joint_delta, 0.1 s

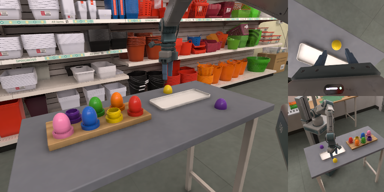R joints 15 57 -38 71 35 63 -55, 582 -363 88, 0 0 -100, 0 -100 0, 60. Torso joints 536. Base. Camera 291 424 304, 44 -82 -36, -89 -46 -4

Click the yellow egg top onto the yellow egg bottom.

R504513504504508483492500 B500500500
